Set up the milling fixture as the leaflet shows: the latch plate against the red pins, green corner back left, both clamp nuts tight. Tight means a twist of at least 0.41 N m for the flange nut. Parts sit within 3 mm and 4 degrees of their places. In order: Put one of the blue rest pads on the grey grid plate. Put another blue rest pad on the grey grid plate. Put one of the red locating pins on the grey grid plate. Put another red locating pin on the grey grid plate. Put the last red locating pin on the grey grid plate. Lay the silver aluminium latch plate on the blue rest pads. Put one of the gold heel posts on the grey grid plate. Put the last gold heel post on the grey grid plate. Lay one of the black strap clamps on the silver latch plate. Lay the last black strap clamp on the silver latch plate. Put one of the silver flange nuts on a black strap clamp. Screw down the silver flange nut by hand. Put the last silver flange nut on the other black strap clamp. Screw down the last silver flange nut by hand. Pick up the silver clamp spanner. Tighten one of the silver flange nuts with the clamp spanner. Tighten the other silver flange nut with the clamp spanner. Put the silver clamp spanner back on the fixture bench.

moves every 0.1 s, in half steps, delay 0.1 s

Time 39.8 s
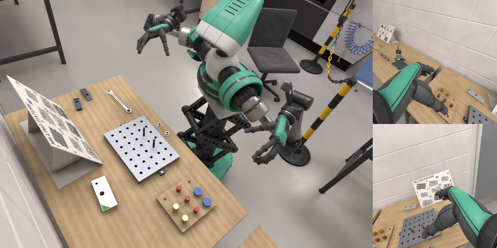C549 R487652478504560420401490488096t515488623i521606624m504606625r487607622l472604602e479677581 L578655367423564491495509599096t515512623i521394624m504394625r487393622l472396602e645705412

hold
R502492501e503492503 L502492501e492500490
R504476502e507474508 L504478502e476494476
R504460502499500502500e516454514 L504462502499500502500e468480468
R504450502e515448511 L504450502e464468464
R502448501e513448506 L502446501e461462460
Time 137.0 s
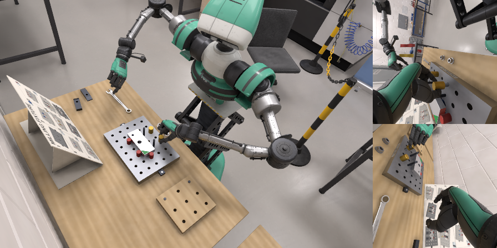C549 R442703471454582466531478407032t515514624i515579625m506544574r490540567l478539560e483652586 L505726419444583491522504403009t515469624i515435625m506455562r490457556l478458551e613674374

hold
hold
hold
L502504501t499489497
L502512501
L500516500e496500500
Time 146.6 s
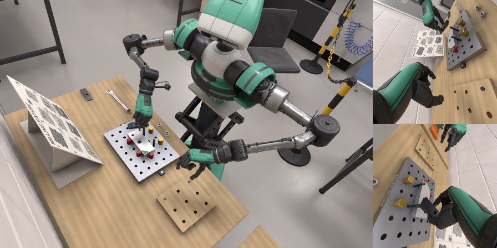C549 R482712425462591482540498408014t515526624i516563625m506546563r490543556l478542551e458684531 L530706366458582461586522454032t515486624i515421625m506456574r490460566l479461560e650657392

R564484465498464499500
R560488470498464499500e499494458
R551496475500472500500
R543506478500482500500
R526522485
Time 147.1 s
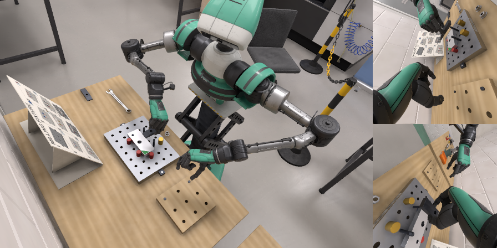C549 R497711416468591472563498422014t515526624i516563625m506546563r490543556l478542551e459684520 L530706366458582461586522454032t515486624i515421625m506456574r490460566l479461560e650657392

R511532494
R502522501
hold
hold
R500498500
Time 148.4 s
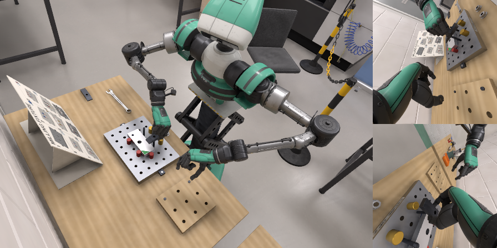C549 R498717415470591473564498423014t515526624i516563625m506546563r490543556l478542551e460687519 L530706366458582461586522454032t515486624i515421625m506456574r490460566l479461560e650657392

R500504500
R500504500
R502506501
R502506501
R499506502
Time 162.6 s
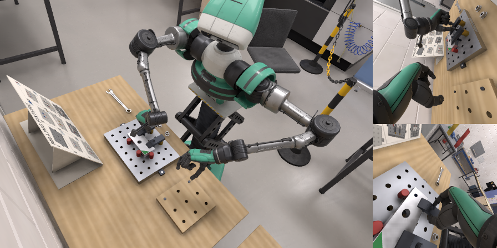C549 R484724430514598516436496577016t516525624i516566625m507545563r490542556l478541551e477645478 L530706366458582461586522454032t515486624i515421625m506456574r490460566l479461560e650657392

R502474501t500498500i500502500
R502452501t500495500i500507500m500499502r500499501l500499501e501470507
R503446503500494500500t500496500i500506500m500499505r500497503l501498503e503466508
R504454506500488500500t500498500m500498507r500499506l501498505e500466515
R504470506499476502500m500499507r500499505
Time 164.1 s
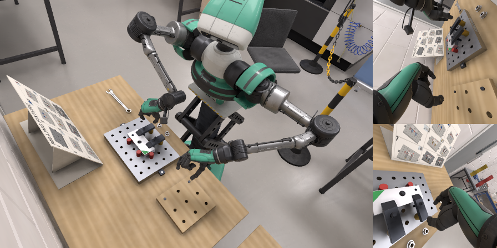C549 R488713435500599517402497520023t515521624i515573625m507543574r490540566l478539559e474631487 L530706366458582461586522454032t515486624i515421625m506456574r490460566l479461560e650657392

R507502510498462499500
R508502510498462499500
R508502510498464499500
R507502508496464498500
R507502508496464498500
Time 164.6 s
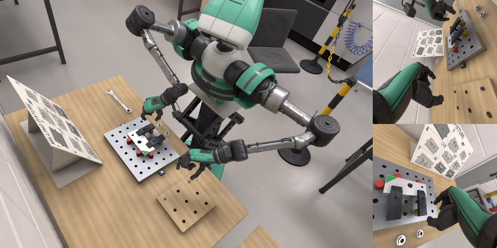C549 R490714437495599514402498482023t515521624i515573625m507543574r490540566l478539560e471628495 L530706366458582461586522454032t515486624i515421625m506456574r490460566l479461560e650657392

R507502510498464499500e489488530
R507502510498464499500e491486531
R507502510499464497500
R507502510502464495500
R505502509505464494500
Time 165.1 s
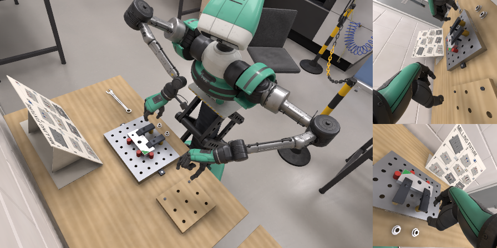C549 R492715439493599511414500450023t515521624i515573625m507543574r490540566l478539560e468626503 L530706366458582461586522454032t515486624i515421625m506456574r490460566l479461560e650657392

R505502509503464493500
R506502507503464493500
R506502507502466495500e491498535
R504502506502478496500e494500524
hold
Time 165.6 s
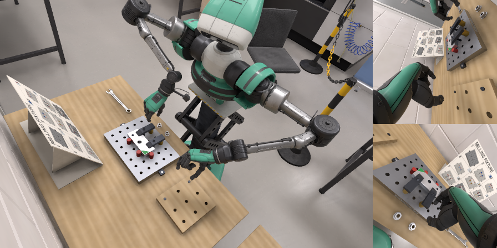C549 R493716441494599513432505427023t515521624i515573625m507543574r490540566l478539560e464626512 L530706366458582461586522454032t515486624i515421625m506456574r490460566l479461560e650657392

hold
hold
R503500503502486496500
R506502507504470495500
R505502509502464495500
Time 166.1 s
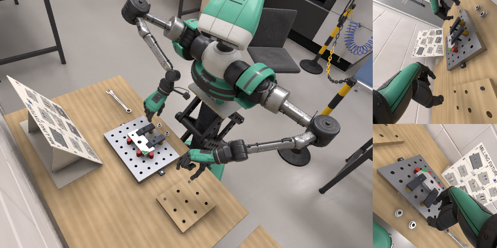C549 R494716442495599513438508422023t515521624i515573625m507543574r490540566l478539560e464627514 L530706365458582461586522454032t515486624i515421625m506456574r490460566l479461560e650657392

R505502509499464493500e492504542
R505502509497464492500
R507500510496464494500
R505500509496464494500
R506502507497464492500
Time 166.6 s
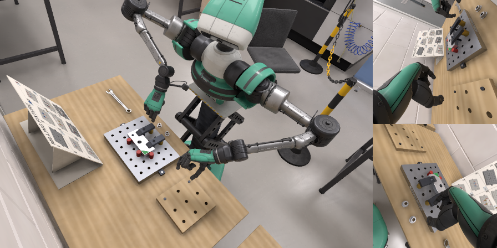C549 R495716444496599511468509406023t515521624i515573625m507543574r490540566l478539560e461629525 L530706366458582461586522454032t515486624i515421625m506456574r490460566l479461560e650657392

R506502507497464492500e490526542
R505502509497464492500e489534543
R505502509497464492500e491532540
R505504509497464492500e493528534
R505502509496462494500e495528531
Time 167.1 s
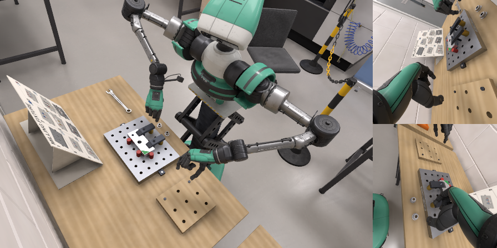C549 R497717446500600507506507400023t515521624i515573625m507543574r490540566l478539560e458637537 L530706366458582461586522454032t515486624i515421625m506456574r490460566l479461560e650657392

R507502510495462496500e497522525
R507500508495464498500e499516517
R507502508496464500500
R505502509496464500500
R507504510496462498500
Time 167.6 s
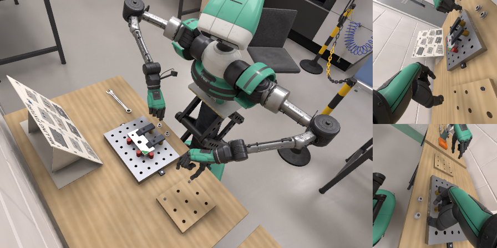C549 R498718448500600503539503408023t515521624i515573625m507543574r490540566l478539560e457642542 L530706366458582461586522454032t515486624i515421625m506456574r490460566l479461560e650657392

R507506510496462498500
R505510509496464500500
R504516506496468500500
R504522506497472501500
R504536506498484499500e496512485
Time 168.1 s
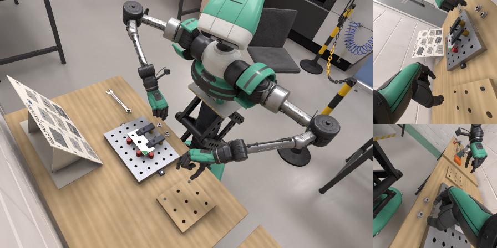C549 R500722450500600500565500424023t515521624i515573625m507543574r490540566l478539560e456648542 L530706366458582461586522454032t515486624i515421625m506456574r490460566l479461560e650657392

R503546503e497512488
R502548501500500500500
R502542501 L500498500
R502528501
hold
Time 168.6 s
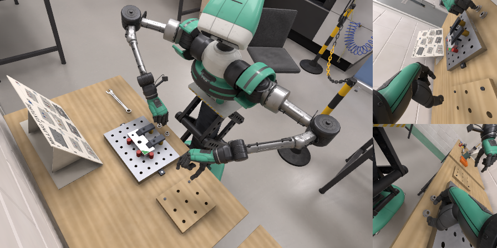C549 R500733451500600500567500426023t515521624i515573625m507543574r490540566l478539560e455651538 L530706366458582461586522454032t515486624i515421625m506456574r490460566l479461560e650657392

hold
hold
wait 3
R499512502500498500500t499504500i500495500
R498524504
R498528504500496500500t500504500i500495500
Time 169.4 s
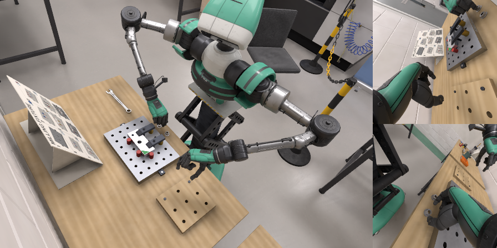C549 R500735451500600500568500426019t515523624i515570625m507543574r490540566l478539560e455652538 L530706366458582461586522454032t515486624i515421625m506456574r490460566l479461560e650657392

R501526503t500503500i500495500
R501516503t500503500i500495500
Rt500503500i500494500
R500500500t500504500i501494500
Ri501494500
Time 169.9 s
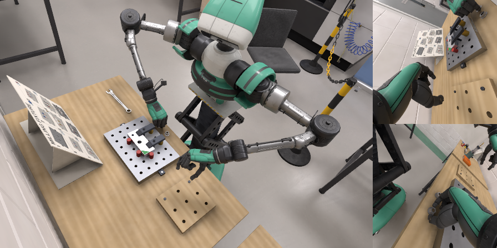C549 R500739451500600500569500427011t515527624i515563626m507543574r490540566l478539560e455654537 L530706366458582461586522454032t515486624i515421625m506456574r490460566l479461560e650657392

Rt500504500i501494500
Rt500504500i500494500
Rt500501500i500497499
Rt500505498i501494497m500500499r500500499l501500499
Rt501510497i502490496m500500497r500500497l501500497
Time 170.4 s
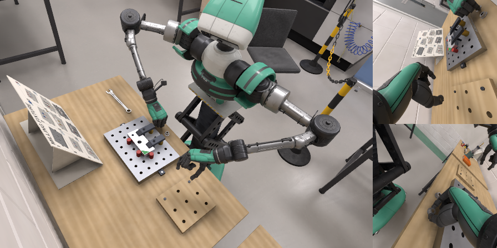C549 R500739451500600500569500427007t515529625i516558626m507543574r490540566l478539560e455654537 L530706366458582461586522454032t515486624i515421625m506456574r490460566l479461560e650657392

Rt501512496i502489496
Rt501512497m500500497r500500497l501500497
Rt501511497m500500497r500500497l501500497
R500494500m500500497
R500470500m500500497r500500497l500500498e503484503
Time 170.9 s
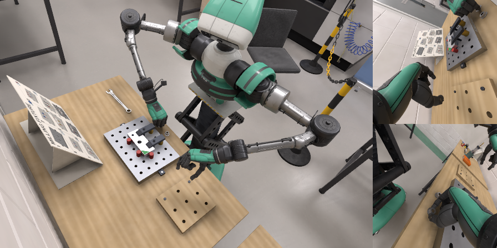C549 R500739451500600500569500427005t515530624i516557625m507544569r491540561l480539555e455654537 L530706366458582461586522454032t515486624i515421625m506456574r490460566l479461560e650657392

R500444500m500500497r499500497l500500498
R495428496
R492424490502498501500m500500497r500501498l500501498
R489444486502490501500
R486468483500480500500
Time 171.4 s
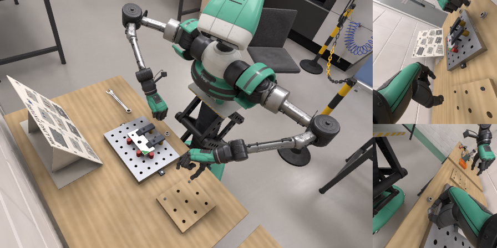C549 R499723450499600500570500428006t515530624i516557625m507544565r490540558l479540552e456649541 L530706366458582461586522454032t515486624i515421625m506456574r490460566l479461560e650657392

R488484483500472500500m500501498r499501499l500501499e495502476
R491490487500466500500e496502470
R492492490501464498500
R492490490501464498500r500502499l500501499
R492494488500464500500
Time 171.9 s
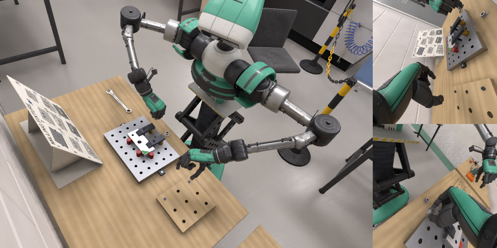C549 R496719446500600500589500454006t515530624i516557625m507545563r490542556l478541551e455650533 L530706366458582461586522454032t515486624i515421625m506456574r490460566l479461560e650656392

R491492485500464500500
R491492487500464500500
R491492487500464500500e501502454
R489492486500464500500e503496455
R489494486502464501500
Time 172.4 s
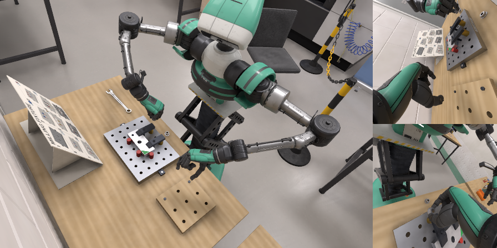C549 R493717442500600500599500486006t515530624i516557625m507545563r490543556l478542550e455652522 L530706366459582461586522454032t515486624i515421625m506456574r490460566l479461560e650658392

R488490483500464500500
R490496484500462500500
R488494483500464500500
R488496483502464501500
R490494484502464501500e513498451
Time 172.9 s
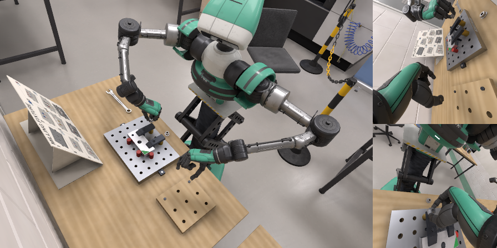C549 R490716438501600500599499517006t515530624i516557625m507545563r490543556l478542550e456653512 L530706366458582461586522454032t515486624i515421625m506456574r490460566l479461560e650657392

R491494487499464502500e513494456
R491496487499464502500e514498458
R491496487500464500500e515500461
R490496489500464500500e516496464
R490496489500464500500
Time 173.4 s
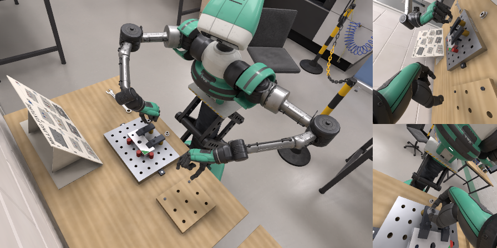C549 R488714435500600500587500549006t515530624i516557625m507545563r490543556l478542550e460653500 L530706366458582461586522454032t515486624i515421625m506456574r490460566l479461560e650657392

R492496490501464503500
R493498490501464503500
R492498488500466500500
R491498487500470500500
R488508483499482502500
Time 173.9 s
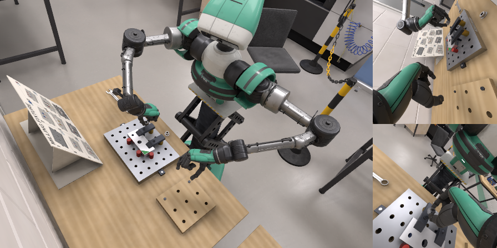C549 R485714431500600500565500576006t515530624i516557625m507545563r490543556l478542550e465653490 L530706365458582461586522454032t515486624i515421625m506456574r490460566l479461560e650657392

R486516483
R492512490
R497504497500500500500
Rt502511497
hold
